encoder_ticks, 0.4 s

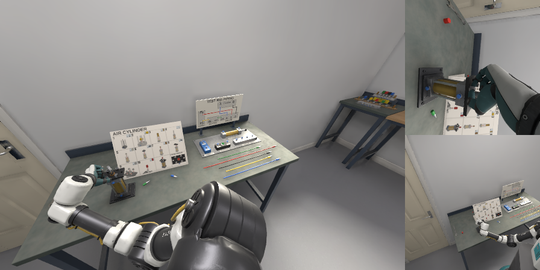R joints 29 0 79 -44 -73 -6, 566 -368 1023, -12 -70 -71, 99 -17 1, 3, tips 18 34 107, 18 58 108, 6 45 63, -10 42 56, -22 41 51. Torso joints 444. Base. Head -74 35. Camera 16 -88 1564, 22 -79 -57, -96 -27 0
2383,2044,2950,1548,1219,1976,3,18,34,107,18,58,108,6,45,63,-10,42,56,-22,41,51,444,0,0,2048,1200,2444

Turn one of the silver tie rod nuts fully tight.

2453,2031,2821,1455,1141,2132,0,20,48,99,22,44,99,6,45,63,-10,43,56,-21,41,51,444,0,0,2048,1201,2445
